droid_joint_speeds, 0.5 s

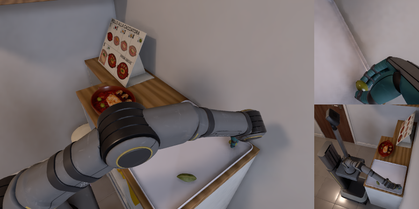R joints 21 50 11 64 24 39 -56, 653 -76 25, 0 0 -100, 91 42 0, 16, tips 12 26 104, 18 54 105, 3 54 105. Torso joints 505. Base. Camera 201 -261 524, 44 65 -62, 83 -56 -1

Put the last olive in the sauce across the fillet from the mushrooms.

[-0.27, -0.66, -0.06, 0.82, -0.04, -0.45, 0.37, 0.85, 0.000, 0.000, 0.000, 0.000, 0.000, 0.000, 0.000, 0.000, 0.000, 0.000, 0.000, 0.000, 0.000]
